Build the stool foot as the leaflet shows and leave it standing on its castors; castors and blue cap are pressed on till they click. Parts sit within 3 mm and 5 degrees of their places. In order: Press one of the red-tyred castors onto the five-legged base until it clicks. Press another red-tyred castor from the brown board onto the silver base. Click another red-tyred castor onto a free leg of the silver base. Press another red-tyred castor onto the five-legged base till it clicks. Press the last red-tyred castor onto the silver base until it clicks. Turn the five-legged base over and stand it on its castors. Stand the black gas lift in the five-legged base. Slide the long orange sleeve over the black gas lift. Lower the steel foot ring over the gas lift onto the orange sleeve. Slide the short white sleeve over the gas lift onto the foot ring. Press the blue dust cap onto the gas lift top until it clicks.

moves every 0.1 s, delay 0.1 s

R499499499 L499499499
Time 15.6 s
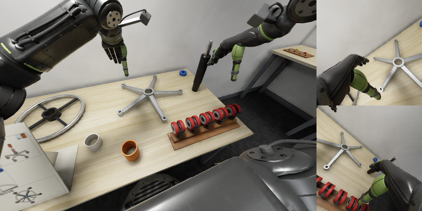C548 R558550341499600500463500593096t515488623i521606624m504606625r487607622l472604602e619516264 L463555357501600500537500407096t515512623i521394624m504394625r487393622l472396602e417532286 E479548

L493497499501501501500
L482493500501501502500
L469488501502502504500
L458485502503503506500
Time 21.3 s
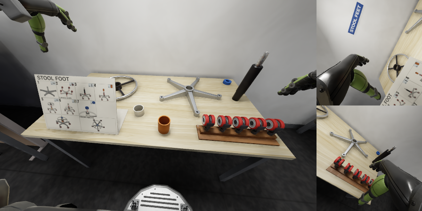C543 R611551286499600500523500597096t515488623i521606624m504606625r487607622l472604602e618518189 L440519362476582552446533422096t515512623i521394624m504394625r487393622l472396602e387537295 E514543

hold
hold
hold
hold
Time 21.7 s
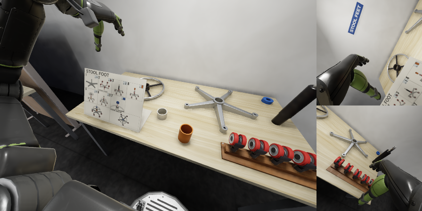C542 R617552274499600500534500594096t515488623i521606624m504606625r487607622l472604602e613518177 L455520367482582554439533428096t515512623i521394624m504394625r487393622l472396602e395537307 E520542

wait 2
E498500
E484502
E456506
E422511
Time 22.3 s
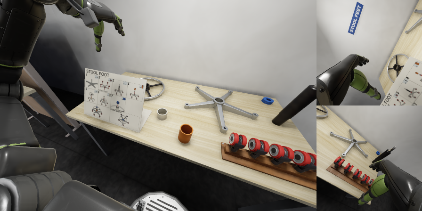C542 R615552278499600500530500595096t515488623i521606624m504606625r487607622l472604602e615518180 L450519366480582553441533427096t515512623i521394624m504394625r487393622l472396602e392537303 E518542

E392515
E377516
E378516
E398513
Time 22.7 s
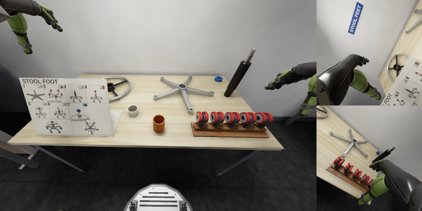C545 R583550324499600500486500599096t515488623i521606624m504606625r487607622l472604602e625517235 L396518331459582539479533408096t515512623i521394624m504394625r487393622l472396602e371536250 E492546

E432509
hold
hold
hold
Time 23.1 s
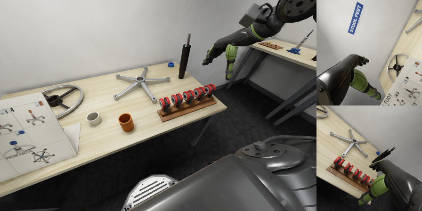C548 R552550344499600500458500591096t515488623i521606624m504606625r487607622l472604602e618516272 L371517297449582526506533406096t515512623i521394624m504394625r487393622l472396602e370535212 E476548

hold
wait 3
R500500500
R502502501500498501500
R504505503500495502500
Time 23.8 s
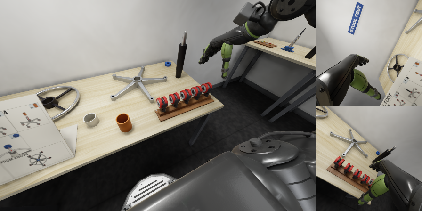C548 R551550345499600500457500590096t515488623i521606624m504606625r487607622l472604602e618517273 L370517296449582525507533406096t515512623i521394624m504394625r487393622l472396602e371535211 E475548

R505509505499492502500 L500499500
R504513506499489503500e508527511
R501517507499486503500e509535516
R496521508500481503500e506538521
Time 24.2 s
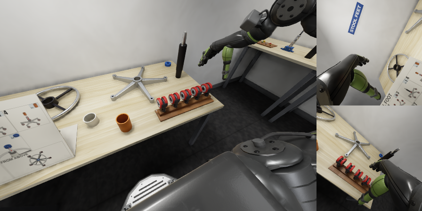C548 R553556347495600498442499582096t515488623i521606624m504606625r487607622l472604602e621529278 L370517296449582525507533406096t515512623i521394624m504394625r487393622l472396602e371535211 E475548

R489523510502477504500e502540525
R480525510503474503500e497541531
R471524510505470502500e491537538
R463521509507468501500
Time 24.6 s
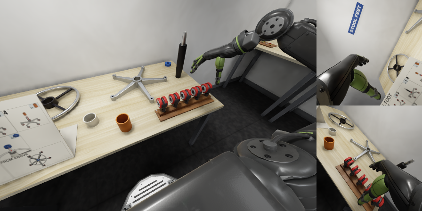C548 R546565351491600499419493559096t515488623i521606624m504606625r487607622l472604602e620545290 L370517296449582525507533406096t515512623i521394624m504394625r487393622l472396602e370535211 E475548

R456518507509466500500e478526543 Le500501500
R454514504510466498500e474519543
R452509502512467498500e471510541
R455507500512469497500e471501536
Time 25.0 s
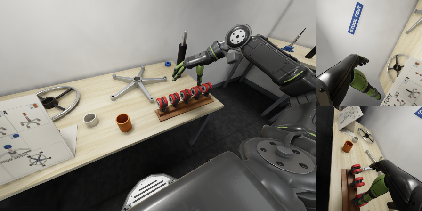C548 R528572354490599508401489510096t515488623i521606624m504606625r487607622l472604602e609554309 L370518296449582525507533406096t515512623i521394624m504394625r487393622l472396602e371535211 E475548

R459503498512472497500e471497531
R465500497511475497500e474494526
R472500497510480497500e478493520
R480499498508485497500e483494514
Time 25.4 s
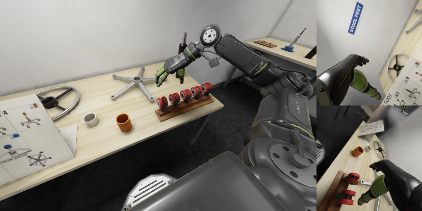C548 R511574353489597520405496469096t515488623i521606624m504606625r487607622l472604602e598552320 L370517296449582525507533406096t515512623i521394624m504394625r487393622l472396602e371535211 E475548

R488499498505491498500e490495508
R495500498502496500500e496497503 Le500500498
hold
hold
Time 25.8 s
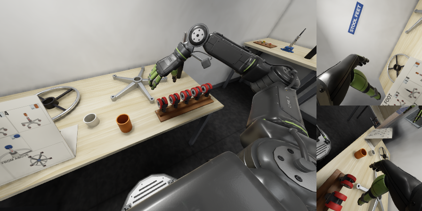C548 R506574353488596525410500457096t515488623i521606624m504606625r487607622l472604602e595551322 L370518296449582525507533406096t515512623i521394624m504394625r487393622l472396602e371535210 E475548

hold
hold
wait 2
R501498499
hold
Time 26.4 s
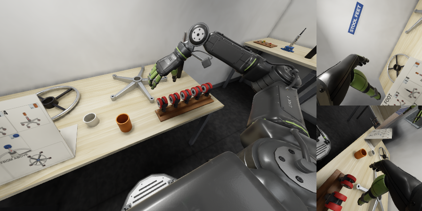C548 R506574353488596525409500458096t515488623i521606624m504606625r487607622l472604602e595551322 L370518296449582525507533406096t515512623i521394624m504394625r487393622l472396602e371535210 E475548

hold
R500501499t500501500i500499500m500499500r500499500l500499500
R500509499t500512501i500488501m500488500r500488500l500491505
R500520499499500499500t500511501i500487501l500492504
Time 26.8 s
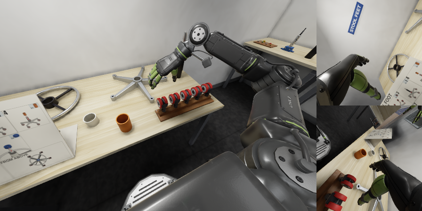C548 R506574353488596525409500458096t515489623i521604625m504606625r487606622l472603603e595551322 L370518296449582525507533406096t515512623i521394624m504394625r487393622l472396602e371535210 E475548

R500532499498500499500t500514501i500487501m500488500r500489500
R501540500498500499500t500511500i500490500m500488500r500489500l501490504
R502534500t500512501i500495501m500497500r500493500l500496502
R501522500499500499500t500504500i500498500m500497500r500497500l500496501
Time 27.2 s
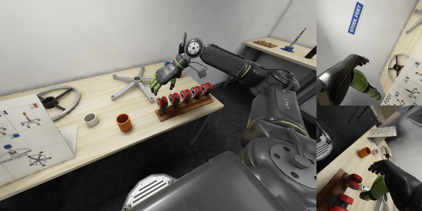C548 R506589353490597522409500458067t515506624i521587626m504589625r488589622l473590609e596556321 L370518296449582525507533406096t515512623i521394624m504394625r487393622l472396602e371535210 E475548

R500510499t500511500i500495500m500497500r500498500
Rt501525496i500486499m500491499
Rt500502500i500500499m500498500
Rt500490500
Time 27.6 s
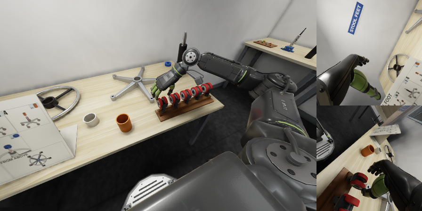C548 R506593353490597522409500458042t515524624i521578626m504583625r488587622l473585610e596557321 L370518296449582525507533406096t515512623i521394624m504394625r487393622l472396602e371535210 E475548

Ri500507500m500502500
hold
hold
R500498500
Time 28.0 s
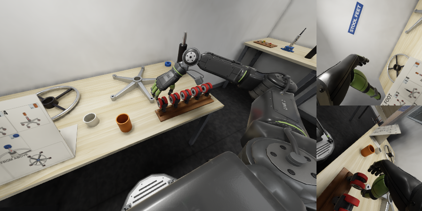C548 R506593353490597522409500458061t515509624i521585625m504585625r488586622l473585610e596557321 L370518296449582525507533406096t515512623i521394624m504394625r487393622l472396602e371535210 E475548

hold
hold
hold
R498512499
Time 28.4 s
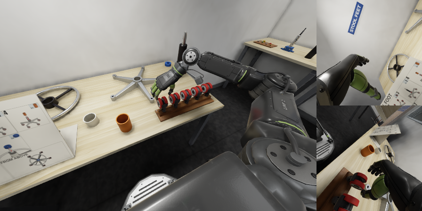C548 R506593353490597522409500458061t515509624i521585625m504585625r488586622l473585610e596557321 L370518296449582525507533406096t515512623i521394624m504394625r487393622l472396602e371535210 E475548

R496523499
R497525499
R499522499e501503499
R500521499
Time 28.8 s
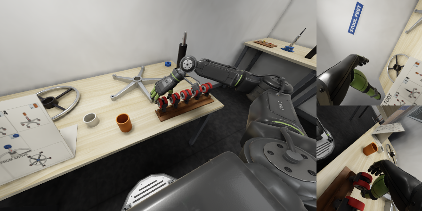C548 R505603353490597521409500458061t515509624i521585625m504585625r488586622l473585610e596559321 L370518296449582525507533406096t515512623i521394624m504394625r487393622l472396602e371535210 E475548

R500518499
R500511499
hold
hold
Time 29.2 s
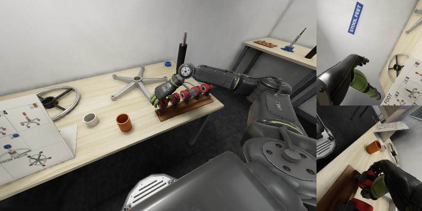C548 R505608353490597522409500458061t515509624i521585625m504585625r488586622l473585610e596561321 L370517296449582525507533406096t515512623i521394624m504394625r487393622l472396602e371535210 E475548

Rt500506500i500495500m500495500r500495500l499501499
Rl499501499
Rt500506500i500495500m500495500r500495500l499502499
Rt500504500i500495500m500495500r500495500l499503498
Rt500499500i500495500m500495500r500495500l499503498
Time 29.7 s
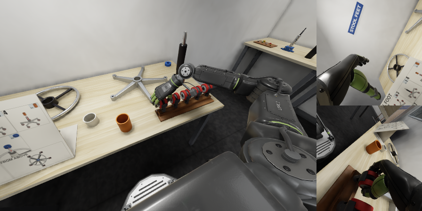C548 R505608353490597522409500458051t515514624i521580625m504580625r488581622l473582611e596561321 L370517296449582525507533406096t515512623i521394624m504394625r487393622l472396602e371535210 E475548

Ri500495500m500495500r500495500l499503498
Ri500495500m500496500r500495500l499508498
Ri500495500m500496500r500495500
Ri500495500m500495500r500495500
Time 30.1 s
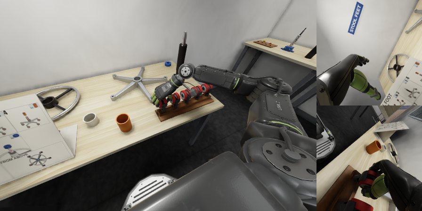C548 R505608353490597522409500458046t515513624i521574626m504574625r488575622l473586610e596561321 L370517296449582525507533406096t515512623i521394624m504394625r487393622l472396602e371535210 E475548

Ri500500499r500495500
Rt500502500i500499500m500501500r500494500
Rt501516498i500493498m500499499r500496500
Rt502529494i500486497m500494498r500496499l500499500
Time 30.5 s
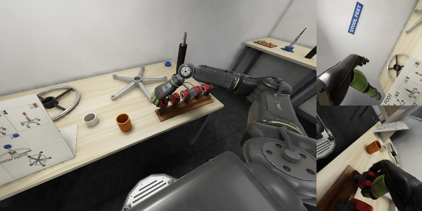C548 R505608353490597522409500458045t515512624i521572625m504572625r488569622l472590609e596561321 L370517296449582525507533406096t515512623i521394624m504394625r487393622l472396602e371535210 E475548

Rt503538490i499481495m500491497r500494498
Rr500493498l500498500
Rt502536490i499480494m500491497l500498501
Rl500497501
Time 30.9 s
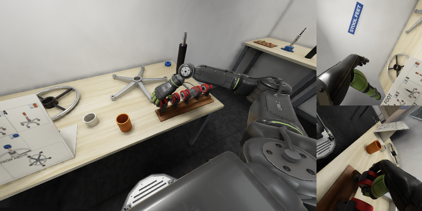C548 R505608353490597522409500458041t516515624i520571625m504571624r487569622l472588609e596561321 L370517296449582525507533406096t515512623i521394624m504394625r487393622l472396602e371535210 E475548

Rm501491498
Rt501536490l501500500
R500498499
R500490499
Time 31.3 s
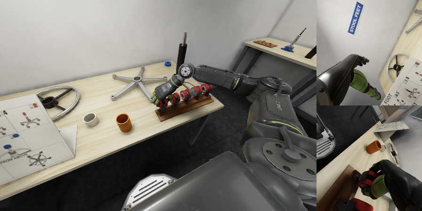C548 R505608353490597522409500458041t516515624i520571625m504570625r487569622l472587610e596561321 L370517296449582525507533406096t515512623i521394624m504394625r487393622l472396602e371535210 E475548

R500479500
R500465500l500501500
R496456501501501501500
R481462504502504501500
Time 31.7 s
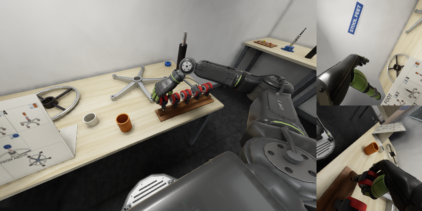C548 R505598353490597522409500458041t516515624i520571625m504570625r487569622l472588610e595557322 L370517296449582525507533406096t515512623i521394624m504394625r487393622l472396602e371535210 E475548

R464473509503507500500
R454486513504508500500e464494522
R450495514505509501500e460494521
R449499514505510501500e460496518
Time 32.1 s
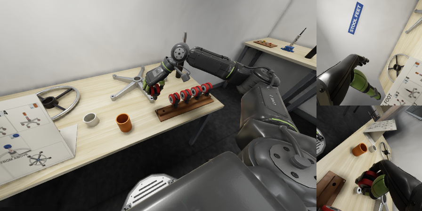C548 R489588358492596527406501467041t516515624i520571625m504570625r487569622l472588610e581555330 L370518296449582525507533406096t515512623i521394624m504394625r487393622l472396602e371535210 E475548

R449499514505509501500t500536490m500491497r501493498e457497516
R449498514505509502500e454495514
R449500514505509502500
R450499514505509501500
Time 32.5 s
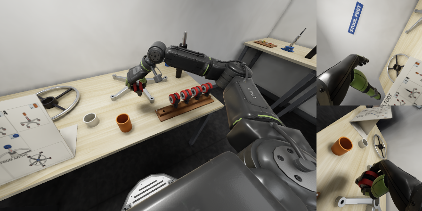C548 R467588364495594534402502481040t516515624i520571625m504570625r487569622l472588610e561552336 L370517296449582525507533406096t515512623i521394624m504394625r487393622l472396602e371535211 E475548

R449498514506510501500
R449499514506510501500
R449499514505509502500
R450499515505509502500
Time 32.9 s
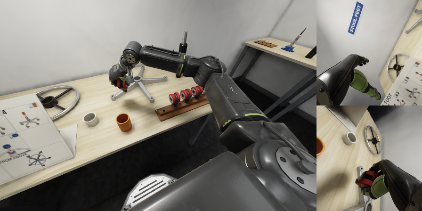C548 R444588371500591540400502495040t516515624i520571625m504570625r487569622l472588610e538551337 L371517296449582525507533406096t515512623i521394624m504394625r487393622l472396602e371534211 E475548

R452501514505509501500t499536489r501494498
R460508512505507501500e453498486
R469515509504505501500e461503487
R484518506503503501500
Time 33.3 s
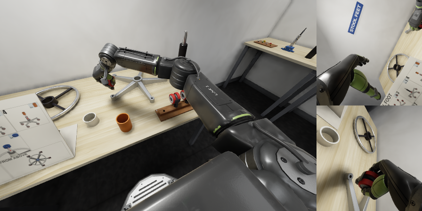C548 R425591376504589545400501507040t515515624i520571625m504570625r487569622l473588610e518551331 L371517296449582525507533406096t515512623i521394624m504394625r487393622l472396602e372535210 E475548

R496518502
R502510501
hold
hold
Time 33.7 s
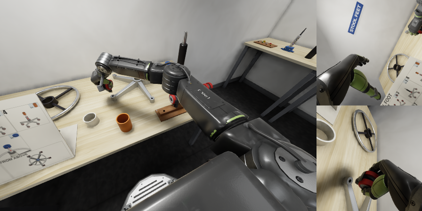C548 R422597377504588547400500509040t515515624i520571625m504570625r488569622l473588610e516554330 L371517296449582525507533406096t515512623i521394624m504394625r487393622l472396602e372534211 E475548

hold
hold
hold
R503498500
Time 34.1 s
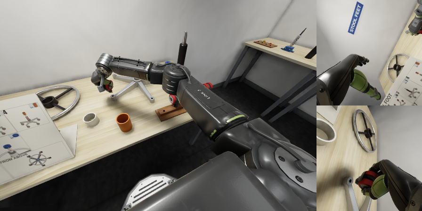C548 R422597377504588547400500509040t515515624i520571625m504570625r488569622l473588610e516554331 L371517296449582525507533406096t515512623i521394624m504394625r487393622l472396602e372534211 E475548

hold
hold
hold
R499504494500500499500
